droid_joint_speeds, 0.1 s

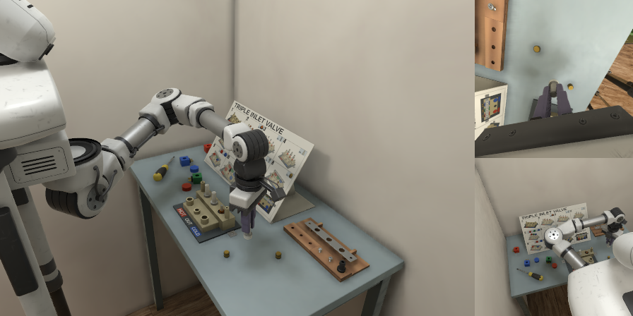R joints -37 105 80 123 72 90 -28, 589 -180 90, 0 0 -100, -87 -50 0, 12. Torso joints 545. Base. Camera 208 -750 646, 46 75 -47, 86 -51 1

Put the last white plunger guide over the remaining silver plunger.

[-0.63, -0.02, -0.30, 0.16, -0.16, 0.19, 0.40, 0.94, 0.000, 0.000, 0.000, 0.00]
